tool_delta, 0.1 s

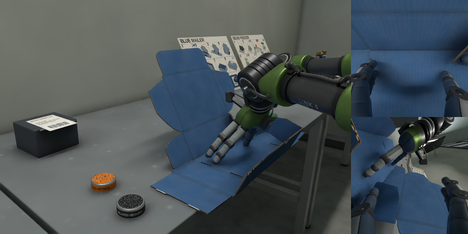R 191 212 789, -77 7 -64, -11 -99 3, 126, tips 0 -75 146, 12 74 147, -12 74 147. L 146 298 683, -34 89 29, 71 4 71, 126, tips 0 75 145, 12 -74 147, -12 -73 147. Base. Camera 317, 0 30 95, 100 -1 0

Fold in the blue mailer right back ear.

R488493518500500502500t500501500i500500500m500500500 L492499511500499500490t500490503m500525506 B500500500
